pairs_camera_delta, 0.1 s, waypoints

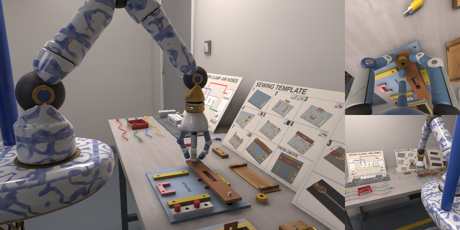R 70 134 809, 1 98 22, 80 13 -58, 33, tips 0 -25 147, 21 12 146, -21 12 146. Base. Camera 360, 0 -97 -22

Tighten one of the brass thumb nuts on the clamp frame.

position x=+0 y=+0 z=+0 rotation rx=+0.2 ry=-40.1 rz=-9.0 grip=+2 thumb thumb_x=+0 thumb_y=+0 thumb_z=-1 index index_x=+0 index_y=+0 index_z=+0 middle middle_x=-1 middle_y=+1 middle_z=+0
